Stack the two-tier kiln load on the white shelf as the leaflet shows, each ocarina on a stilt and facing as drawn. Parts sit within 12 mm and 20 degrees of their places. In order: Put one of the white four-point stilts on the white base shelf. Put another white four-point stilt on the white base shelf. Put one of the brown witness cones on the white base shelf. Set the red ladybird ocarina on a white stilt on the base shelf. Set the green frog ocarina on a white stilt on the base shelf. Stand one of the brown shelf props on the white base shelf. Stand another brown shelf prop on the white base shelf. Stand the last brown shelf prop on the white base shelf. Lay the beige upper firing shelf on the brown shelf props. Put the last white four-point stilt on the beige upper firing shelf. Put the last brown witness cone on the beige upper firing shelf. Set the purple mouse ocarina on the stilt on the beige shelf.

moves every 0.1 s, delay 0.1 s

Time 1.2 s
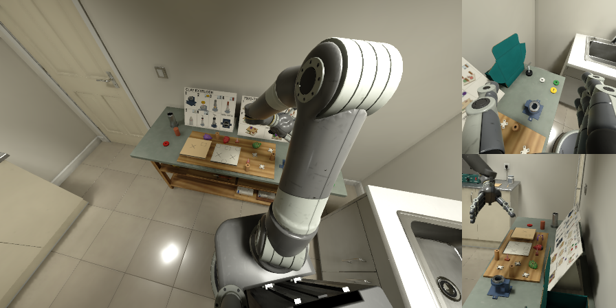C553 R586636385585550515518500402152t500408676i530590678m500590678r470590678e543533304

hold
B505500506
B516500520
B530501537
R497501504 B541502551
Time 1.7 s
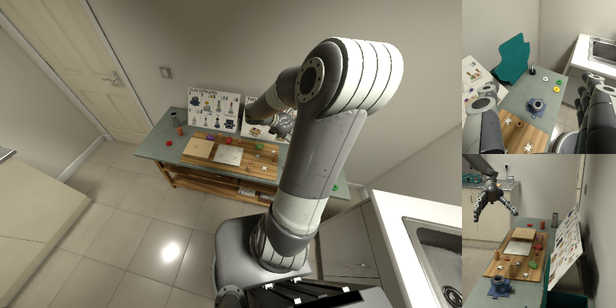C553 R586635385585550516518500402152t500408676i530590678m500590678r470590678e544533303

B546502556
B544502553
B536502544
B523501528
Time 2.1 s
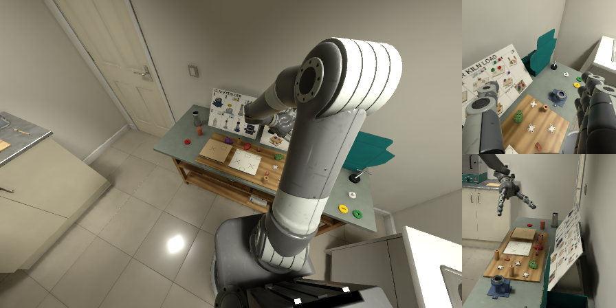C553 R586636385585550515518500402152t500408676i530590678m500590678r470590678e544533302

R501499497
R503499496
hold
hold
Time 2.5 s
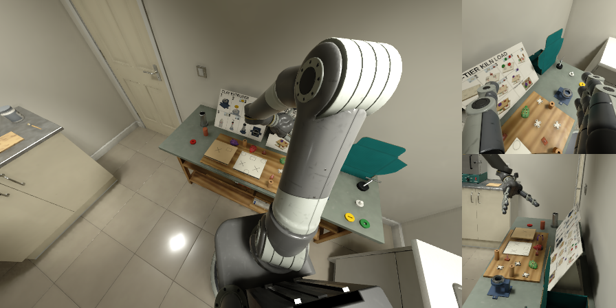C553 R586636385585550515517500402152t500408676i530590678m500590678r470590678e543533305

hold
hold
hold
Ri500504499r500504499
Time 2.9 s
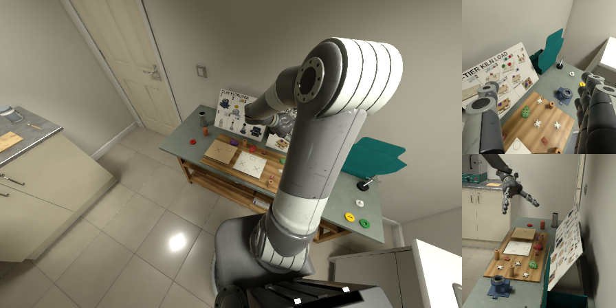C553 R586636385585550515518500402152t500408676i530590678m500590678r470590678e543533305

Ri500514494r500514494
Ri500522488r500522488
Ri500520488r500520488
Ri500516489r500516489
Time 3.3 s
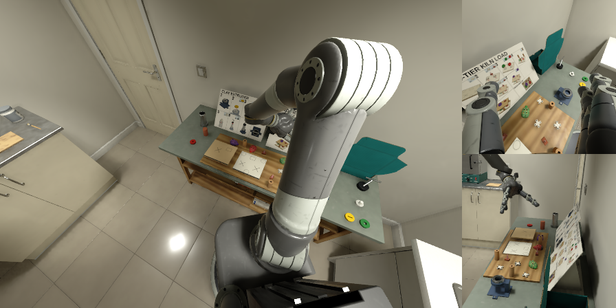C553 R586636385585550515518500402152t500407676i530607671m500590678r470607671e543533304

Ri500514489r500514489
Ri500511491r500511491
Ri500507494r500507494
Rt500502500m500499500
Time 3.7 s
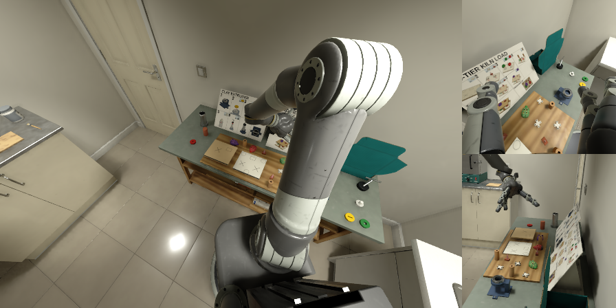C553 R586636385585550515518500402152t500407676i530623658m500590678r470623658e543533304

R499501500501501502500t500510500m500490500
R497502501502502506500t500512500m500488500
R496503502503503509500t500511499m500489499
R495504502503504511500t500509499m500490499
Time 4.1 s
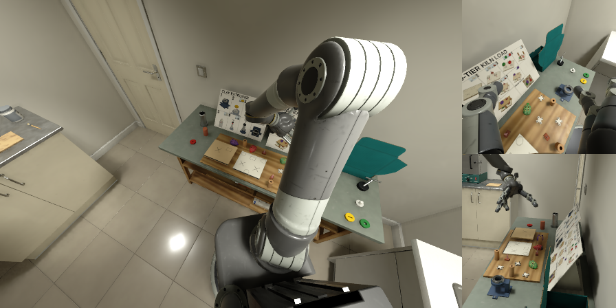C553 R585636385583554515515503401138t500417676i530625657m500579679r470625657e543533304

R495506502504506513500t500507500m500489500
R493507503505507515500t500506500m500488500
R492507503506508516500t500507500m500488500
R492507503507508517500t500507500m500488500
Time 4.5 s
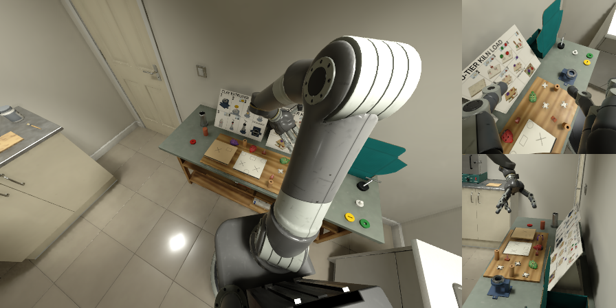C553 R582640386571569512504512401117t500426676i530625657m500566678r470625657e545532301

R491509503508509517500t500508500m500488500
R490510504509511517500t500508499m500488500
R490511504509512518500t500509499m500488497
R489512504511512518500t500509500m500488492
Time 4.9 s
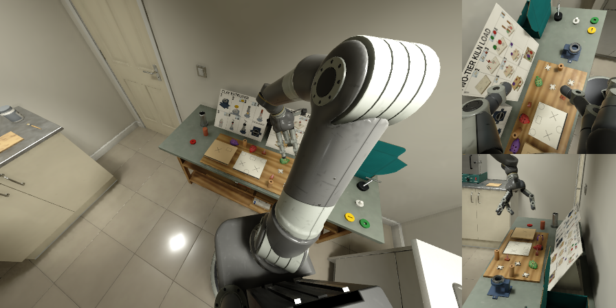C553 R577644388553584511484523404093t500435676i530625657m500551678r470625657e547531298

R488513503513513518500t500509500m500487486
R486514503514515518500t500510500m500489485
R485516503514516518500t500510500m500496493
R485517504515516517500t500510497m500497496
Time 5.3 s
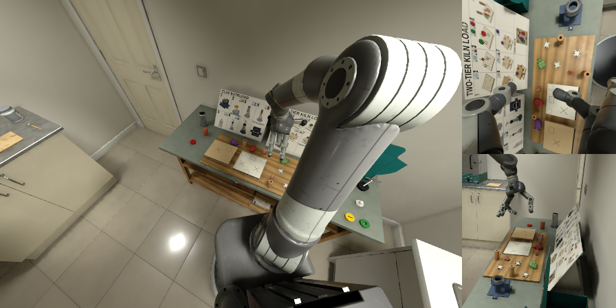C553 R571650390533592520455533417067t500445676i530625657m500535662r470625657e549530295

R485517504515517517500t500512490m500499498
R484517503515518517500t500512486
R483518503515518516500t500511487
R483519504514519516500t500509497i500497503m500492497r500497503
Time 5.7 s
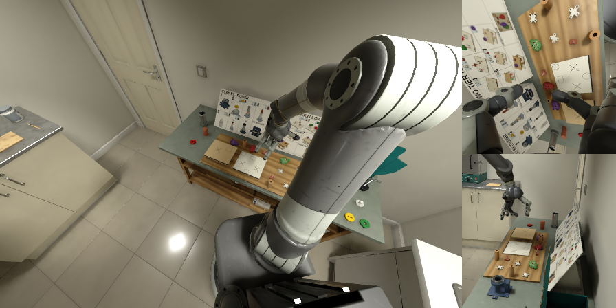C553 R564658392517592534427535442050t500460666i530625657m500533660r470625657e549530293

R482519504512519517500t500499501i500500501m500501500r500500501
R483519504511518516500t500499497m500501501
R484518503509516514500t500500496m500502501
R484516502507514512500t500503499i500498502m500492497r500498502
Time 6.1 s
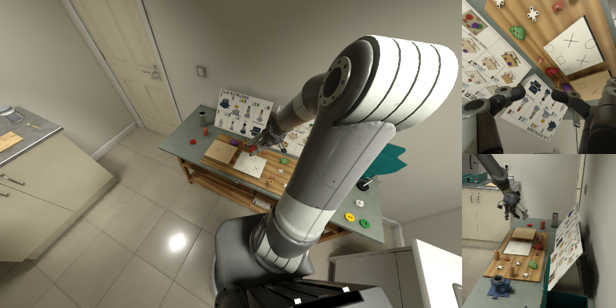C553 R556666395507588547407522472045t500464661i530624658m500532660r470624658e549531296

R486514502505513511500t500498501i500501499m500501500r500501499
R486514503505514512500t500500499
R484518504505517514500
R480520505505520516500
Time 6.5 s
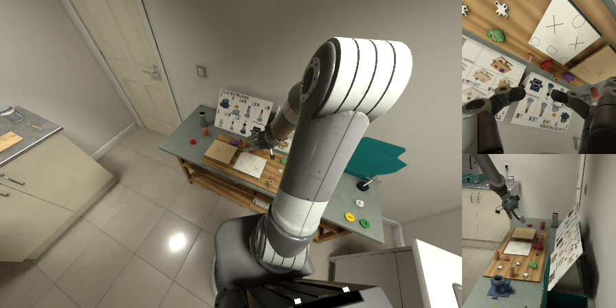C553 R549672396502585553400505496045t500464659i530623658m500532660r470623658e543532302

R479521506504522516500
R480520506503521515500
R482517505502518513500
R486514504501514511500
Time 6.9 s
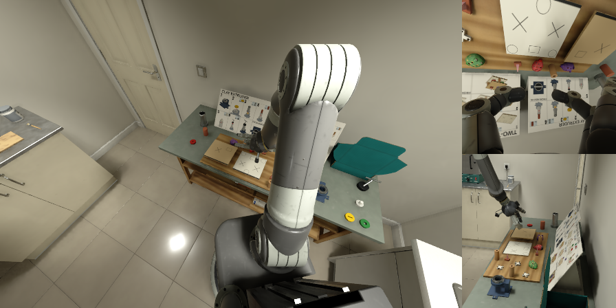C553 R540681399500582557406481528045t500464658i530623658m500533660r470623658e538537312

R489510503500510508500
R494506502500506504500
R497502501500502502500
hold
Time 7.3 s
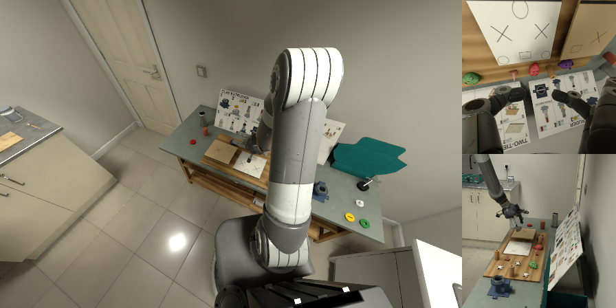C553 R536685400500582557413471541045t500464658i530623658m500533660r470623658e535540317

hold
hold
hold
R504503498499506503500
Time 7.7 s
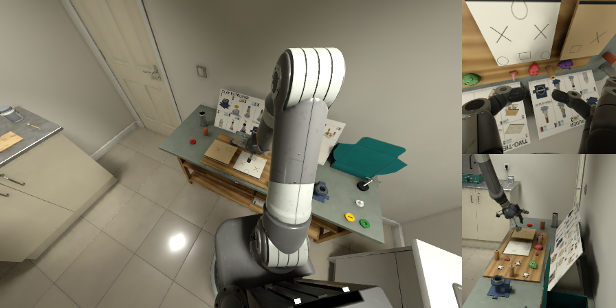C553 R536685400499582557413471540045t500464658i530623658m500533660r470623658e536540317

R510505497497512508500
R515508495495519512500
R520511493493525514500
R521512493492528515500
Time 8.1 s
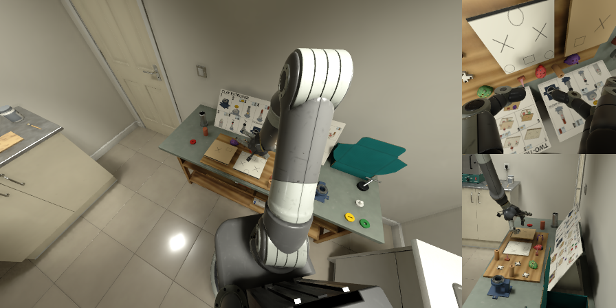C553 R541688398501585552430463561045t500464658i530623658m500533660r470623658e540540318

R522512493492530515500
R524513492493531515500
R523513492493531514500
R523512493493532512500
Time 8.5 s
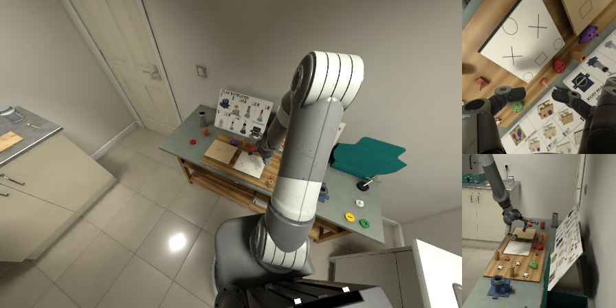C553 R552694395503591541476460589045t500464658i530623658m500533660r470623658e547543321

R523512493493532511500
R523512493493532510500
R524513492493533509500
R523513492493534508500
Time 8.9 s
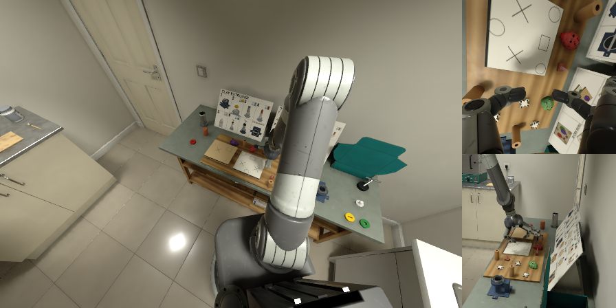C553 R562700391504596529529471591045t500464658i530623658m500533660r470623658e548546326

R522513493494534507500
R523512493494533505500
R524513492494534504500
R523513493494534503500
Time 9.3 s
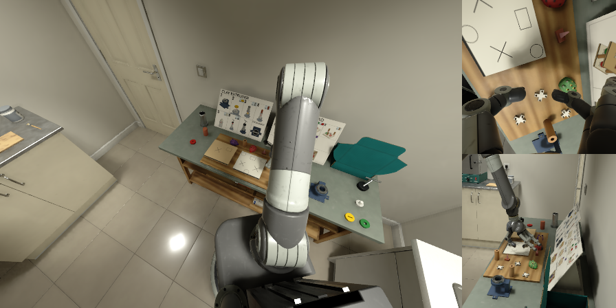C553 R573706388506598517574484565045t500464658i530623658m500533660r470623658e543552333

R522513493494533502500
R521512494495531501500
R518511494496528500500
R514508495497520500500
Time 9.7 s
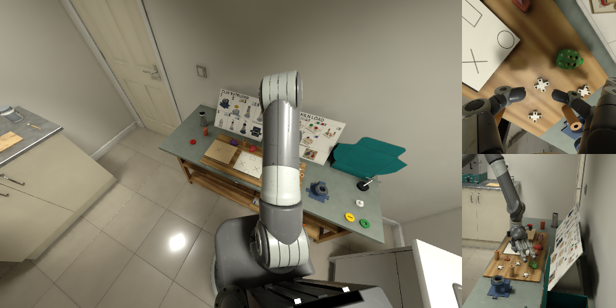C553 R583711384508600505597491521045t500464658i530623658m500533660r470623658e536561341

R509505497498513499500
R504502499499506499500
hold
R501500499
